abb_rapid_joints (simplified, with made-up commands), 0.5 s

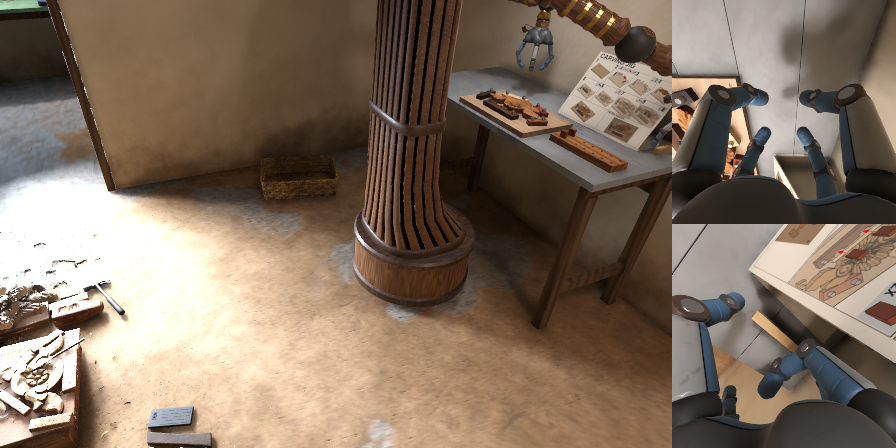R joints 52 63 -80 43 82 -80 -11, 752 -536 54, -1 30 -95, 100 -1 -1, 145, tips 0 -82 179, -26 0 113, 0 82 179, -140 0 161. L joints 44 71 -99 96 70 -83 -80, 688 193 142, 0 0 -100, 70 71 0, 67, tips 0 43 179, 43 0 179, 0 -44 179, -44 0 179. Torso joints 464. Base. Camera -1058 -1568 808, 31 75 -58, 93 -37 1
T_ROB_R: MoveAbsJ [51.8,62.5,-80.2,43.4,81.7,-79.7,-11.1], v10, fine, tool0;
T_ROB_R: g_MoveTo 144.7;
T_ROB_R: Set_thumb [0.0,-82.2,179.1];
T_ROB_R: Set_index [-25.9,0.1,113.4];
T_ROB_R: Set_middle [0.0,82.1,179.2];
T_ROB_R: Set_ring [-140.0,0.0,160.9];
T_ROB_L: MoveAbsJ [43.8,71.3,-99.3,95.5,70.2,-82.9,-80.1], v10, fine, tool0;
T_ROB_L: g_MoveTo 67.4;
T_ROB_L: Set_thumb [0.0,43.3,179.1];
T_ROB_L: Set_index [43.3,0.3,178.5];
T_ROB_L: Set_middle [0.1,-43.7,178.6];
T_ROB_L: Set_ring [-43.8,-0.1,178.9];
Set_torso [464.0];
Set_base [0.0,0.0,0.0];

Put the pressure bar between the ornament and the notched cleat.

T_ROB_R: MoveAbsJ [50.4,62.6,-79.8,41.2,81.4,-78.6,-11.9], v20, fine, tool0;
T_ROB_R: g_MoveTo 144.8;
T_ROB_R: Set_thumb [0.0,-82.5,179.1];
T_ROB_R: Set_index [-25.8,0.1,113.5];
T_ROB_R: Set_middle [0.0,81.7,179.5];
T_ROB_R: Set_ring [-140.1,0.0,160.9];
T_ROB_L: Set_thumb [0.0,43.4,179.1];
T_ROB_L: Set_index [43.4,0.4,178.5];
T_ROB_L: Set_middle [0.1,-43.8,178.6];
T_ROB_L: Set_ring [-43.2,-0.3,178.8];
